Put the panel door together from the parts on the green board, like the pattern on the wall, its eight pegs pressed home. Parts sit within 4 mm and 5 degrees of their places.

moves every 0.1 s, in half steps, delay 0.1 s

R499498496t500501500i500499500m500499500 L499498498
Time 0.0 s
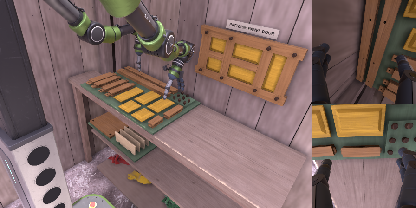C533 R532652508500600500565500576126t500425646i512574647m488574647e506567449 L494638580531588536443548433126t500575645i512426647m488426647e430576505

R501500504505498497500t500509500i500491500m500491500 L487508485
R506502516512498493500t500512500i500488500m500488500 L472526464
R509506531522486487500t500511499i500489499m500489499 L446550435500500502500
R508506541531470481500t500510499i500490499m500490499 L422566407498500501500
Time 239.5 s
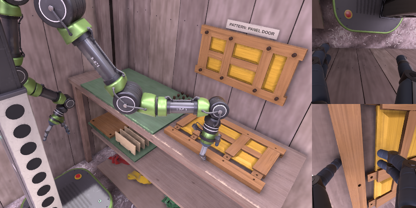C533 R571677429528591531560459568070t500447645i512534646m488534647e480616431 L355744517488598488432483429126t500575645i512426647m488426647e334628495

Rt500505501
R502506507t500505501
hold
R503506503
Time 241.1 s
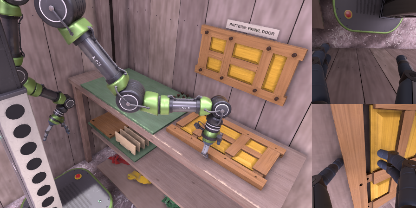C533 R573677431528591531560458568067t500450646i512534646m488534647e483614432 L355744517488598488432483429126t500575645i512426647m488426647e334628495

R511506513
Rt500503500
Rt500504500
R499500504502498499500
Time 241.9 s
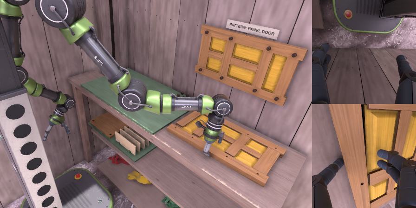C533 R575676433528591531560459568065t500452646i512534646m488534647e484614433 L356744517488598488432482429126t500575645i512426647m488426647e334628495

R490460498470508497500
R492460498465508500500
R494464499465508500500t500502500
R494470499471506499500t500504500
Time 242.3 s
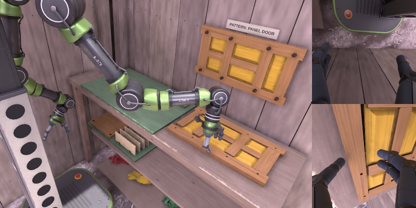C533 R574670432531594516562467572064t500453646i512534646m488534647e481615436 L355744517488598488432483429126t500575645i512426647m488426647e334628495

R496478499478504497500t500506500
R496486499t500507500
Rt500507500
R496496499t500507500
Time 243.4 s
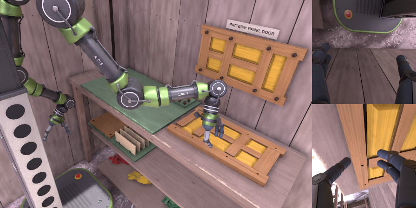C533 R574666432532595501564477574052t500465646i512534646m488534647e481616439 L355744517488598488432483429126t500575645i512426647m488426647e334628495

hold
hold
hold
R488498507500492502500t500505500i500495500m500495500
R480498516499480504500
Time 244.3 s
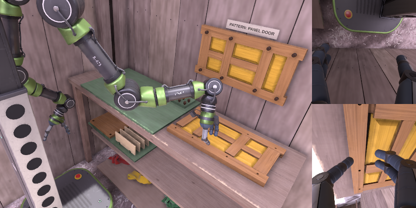C533 R570666435529596505554479581042t500470646i512529646m488529647e477618440 L356744517488598488432483429126t500575645i512426647m488426647e334628495

R432500568492416515500t500497501
R432500570490414514500
R431500572488414514500
R429500571489414512500
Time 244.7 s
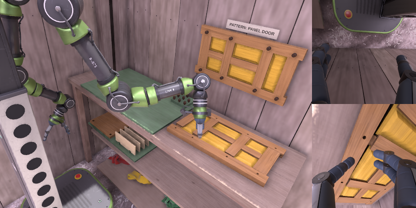C533 R559667447516598512510486599038t500472646i512527646m488527647e468622442 L355744517488598488432483429126t500575645i512426647m488426647e334628495

R429500571487414511500
R430500569485414509500
R432500568484418506500
R437502565486422505500
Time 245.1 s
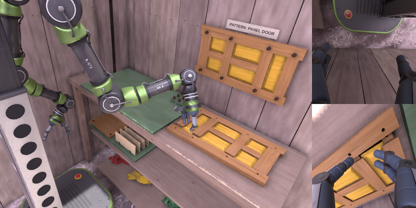C533 R548667459504599510464492593039t500471646i512527646m488527647e458626444 L355744517488598488432483429126t500575645i512426647m488426647e334628495

R448502553489438503500
R461500540491454502500
R476500523496472501500
hold
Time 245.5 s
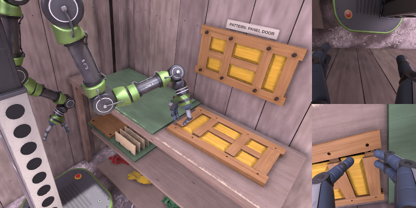C533 R540667467499600503434497575039t500471646i512527646m488527647e451628445 L355744517488598488432483429126t500575645i512426647m488426647e334628495

hold
hold
hold
R504506507
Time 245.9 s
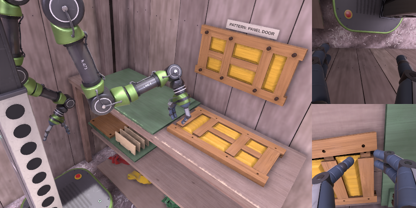C533 R538667469498600502428498569039t500471646i512527646m488527647e449628445 L355744517488598488432482429126t500575645i512426647m488426647e334628495

R511514515
R520524528
R526530535
R528532536
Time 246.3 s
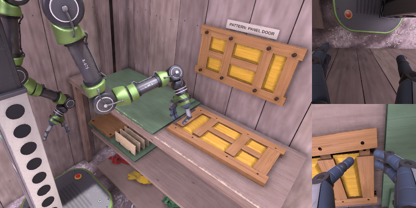C533 R539669471498600502428498569039t500471646i512527646m488527647e451628446 L355744517488598488432483429126t500575645i512426647m488426647e334628495

R525530533
R515524522
R507520512
R501518502
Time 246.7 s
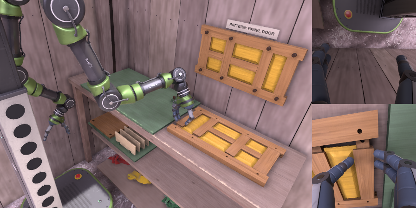C533 R544675477498600502428498569039t500471646i512527646m488527647e455626449 L355744517488598488432482429126t500575645i512426647m488426647e334628495

R500516500
R500512498
R501508496
R501506494
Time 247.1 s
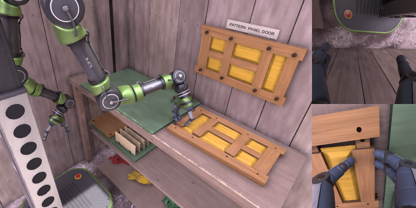C533 R544677477499600502428498569037t500473645i512527646m488527647e456626449 L355744517488598488432483429126t500575645i512426647m488426647e334628495

R503506495
Rt500497501
R501506494t500496501
Rt500495501m500499500
R501504496t500494501
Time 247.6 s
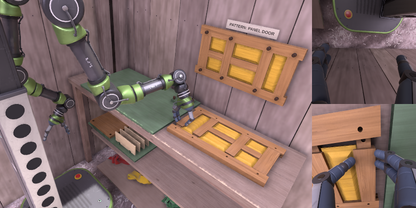C533 R545677477499600502428498569037t500474645i512528646m488528647e456626449 L355744517488598488432483429126t500575645i512426647m488426647e334628495

R499496496
R496484493
R485468486t500495501i500499501
R473452477
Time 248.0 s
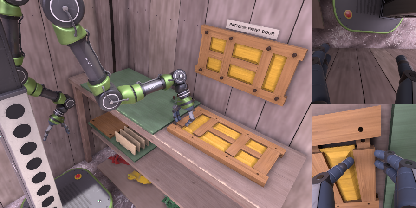C533 R545677477499600502428498569040t500471645i512528646m488528647e456626449 L355744517488598488432483429126t500575645i512426647m488426647e334628495

R465448473t500501500
R465452473t500503500i500500499
R476470482i500500499
R486482490
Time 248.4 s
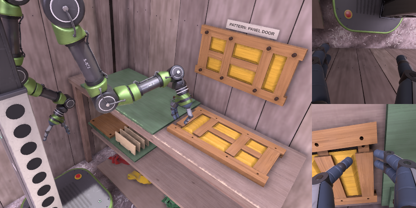C533 R541670474499600502428498569042t500469646i512527647m488527647e452627446 L355744517488598488432483429126t500575645i512426647m488426647e334628495

R495494497
hold
hold
hold
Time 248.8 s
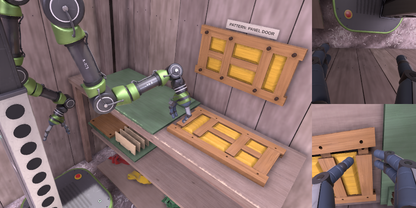C533 R539667472498600502428498569040t500471646i512527646m488527647e451628446 L355744517488598488432482429126t500575645i512426647m488426647e334628495

R501504506493500494500
R506512516487500486500
R512522528479500478500
R516528535474500473500
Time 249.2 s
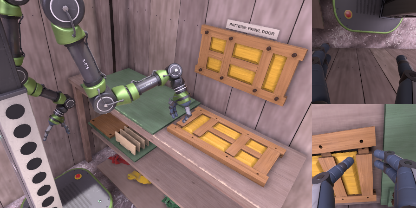C533 R539668473500600500428500569040t500471646i512527646m488527647e451628446 L355744517488598488432483429126t500575645i512426647m488426647e334628495

R517530539472500471500
R516532537474500471500
R510532525480500479500
R505530512
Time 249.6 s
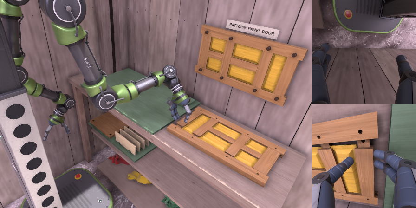C533 R542672478513598486429519568040t500471646i512527646m488527647e451627450 L355744517488598488432482429126t500575645i512426647m488426647e334628495

R503522503
R503512497
R503504495
R503500495
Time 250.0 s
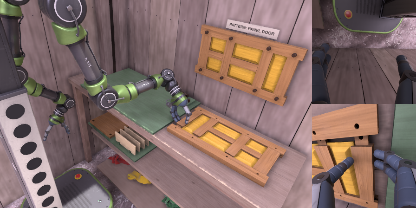C533 R544677480520596480431529567040t500471646i512527646m488527647e451627451 L355744517488598488432483429126t500575645i512426647m488426647e334628495

R503500497
R501498496
R499490498
R494480499501500502500
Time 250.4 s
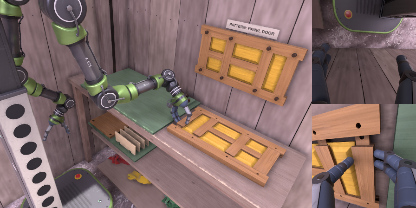C533 R545677479520596480431529567040t500471646i512527646m488527647e451627451 L355744517488598488432483429126t500575645i512426647m488426647e334628495

R489470493508500508500
R485464486517500516500
R481462475525500525500
R481462469530500530500
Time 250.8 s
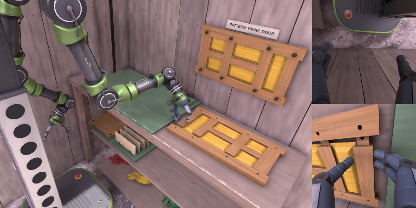C533 R544674479518597482431526567040t500471646i512527646m488527647e451627450 L355744517488598488432482429126t500575645i512426647m488426647e334628495

R483466469528500529500
R486472474523500524500
R490480483515498516500
hold
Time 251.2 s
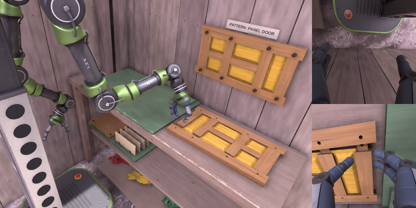C533 R540669474502600498428502570040t500471646i512527646m488527647e452627447 L355744517488598488432483429126t500575645i512426647m488426647e334628495

hold
R498496500502500500500
R498498500
hold
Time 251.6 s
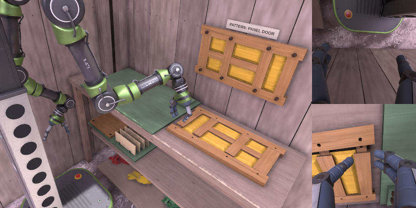C533 R540667474498600502428497569040t500471646i512527646m488527647e452627447 L355744517488598488432482429126t500575645i512426647m488426647e334628495

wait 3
R499500498
hold
hold
R500498498500510500500t500495499i500506500m500506500
R501498494500522500500
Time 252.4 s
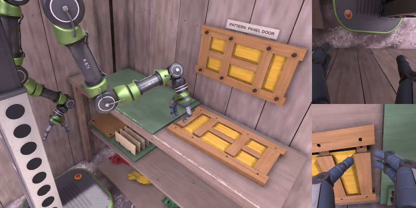C533 R540667473498600502428497569040t500471646i512527646m488527647e452627447 L355744517488598488432483429126t500575645i512426647m488426647e334628495

R504498491500540500500
R505500487500558500500t500498500
R504500484501570496500
R504498483504578491500
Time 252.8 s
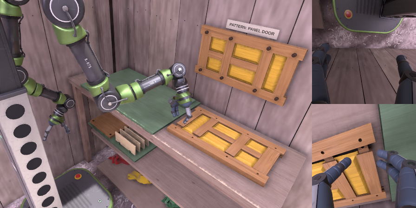C533 R541668472499600503446497584050t500466645i512533646m488533647e455626448 L355744517488598488432482429126t500575645i512426647m488426647e334628495

R504498483511580480500
R502498482517580471500
R500500482521578466500
R500500482525576465500
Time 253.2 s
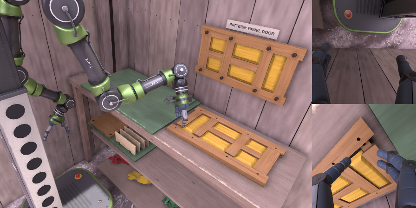C533 R542668470509599506481496598051t500466645i512533646m488533647e456626448 L355744517488598488432482429126t500575645i512426647m488426647e334628495

R502500482527576465500
R502500482531576466500
R504500484535576467500
R502500484538576470500
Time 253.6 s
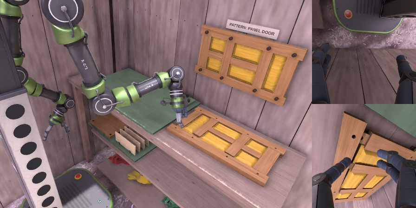C533 R543668467535593512525478594051t500466645i512533646m488533647e451628444 L355744517488598488432483429126t500575645i512426647m488426647e334628495

R502500484539574475500
R502498482542572481500
R504500483543568486500
R506498483543564492500
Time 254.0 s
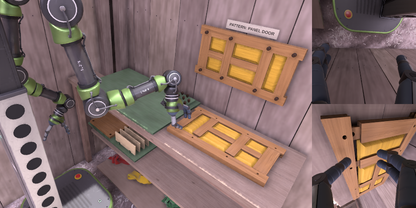C533 R544668465552584513555455570051t500466645i512533646m488533647e445629441 L355744517488598488432483429126t500575645i512426647m488426647e334628495

R507500481542562498500
R507498481540558504500
R507498481539556508500
R507498481539556509500
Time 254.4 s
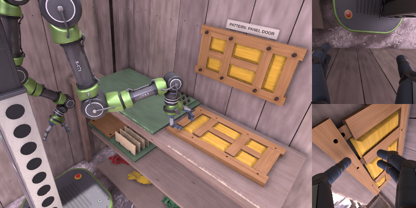C533 R545668462558580513573441536051t500466645i512533646m488533647e444630439 L355744517488598488432483429126t500575645i512426647m488426647e334628495

R507498481539556509500
R507498481538556511500
R508498483537558515500
R508498483536560521500
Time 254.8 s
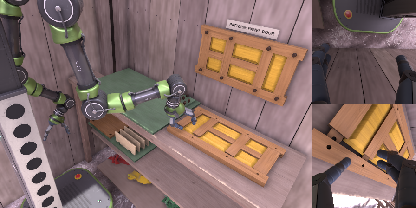C533 R547668459558581512581442499051t500466645i512533646m488533647e445629438 L355744517488598488432483429126t500575645i512426647m488426647e334628495

R508498483536562521500
R508496483534564521500
R508498483533566525500
R508498483530570528500
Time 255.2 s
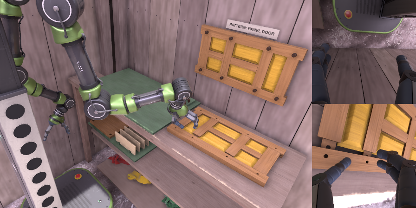C533 R548668457553584510581453465051t500466645i512533646m488533647e449629437 L355744517488598488432483429126t500575645i512426647m488426647e334628495

R508496485526572535500
R508496485524574539500
R510496486519574542500
R510498486514576543500
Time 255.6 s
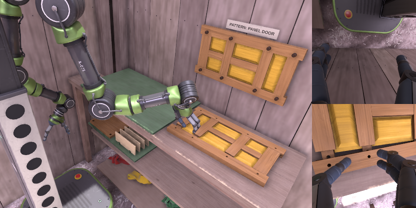C533 R549668455540591505566475430051t500466645i512533646m488533647e454628436 L355744517488598488432483429126t500575645i512426647m488426647e334628495

R510496486512576544500
R507496487508572543500
R505496489505552532500
R501498494502530519500
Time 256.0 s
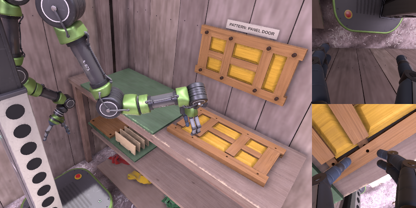C533 R551668452515599499531494405051t500466645i512533646m488533647e462625436 L355744517488598488432483429126t500575645i512426647m488426647e334628495

R499498498
hold
hold
hold
R501498494500524508500
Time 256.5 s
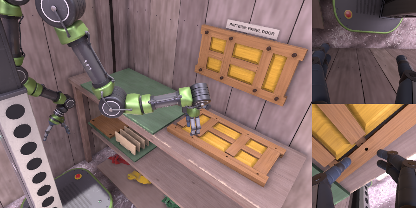C533 R551668452510600499523496403051t500466645i512533646m488533647e464624435 L356744517488598488432482429126t500575645i512426647m488426647e334628495

R505498489500550518500
R508498483502572519500
R508498483501580513500
R508498483501584504500
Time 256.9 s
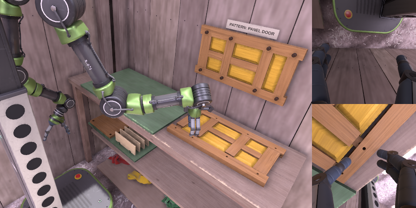C533 R552668450502600497503497400051t500466645i512533646m488533647e466624435 L355744517488598488432483429126t500575645i512426647m488426647e334628495

R506498483500584500500
R504498483503582497500
R506500483508578494500
R502508484518564486500
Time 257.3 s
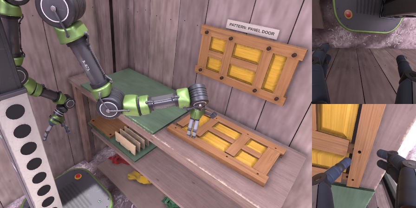C533 R553668448498600497463497407051t500466645i512533646m488533647e461625435 L355744517488598488432483429126t500575645i512426647m488426647e334628495

R501516488530548477500
R496524491542528465500
R494528492547514458500
R494524492543506459500
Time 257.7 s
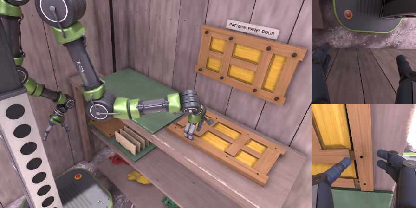C533 R554670446510599511433514427051t500466645i512533646m488533647e452628434 L356744517488598488432482429126t500575645i512426647m488426647e334628495

R496520493533502467500
R499520498519502480500
R500524502
R506526510
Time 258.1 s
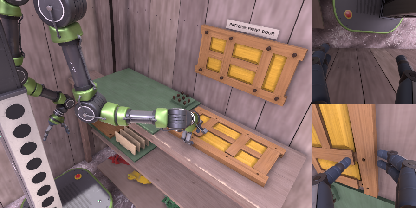C533 R554674445529591530437541434051t500466645i512533646m488533647e442630433 L355744517488598488432483429126t500575645i512426647m488426647e334628495

R511522515
R516512520
R518504521
R516500518
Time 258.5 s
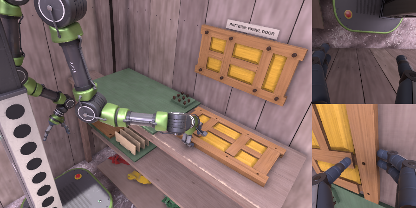C533 R556678447530590531437543435051t500466645i512533646m488534647e443630433 L355744517488598488432483429126t500575645i512426647m488426647e334628495

R511500513
R506500508
R501498502
R498492500
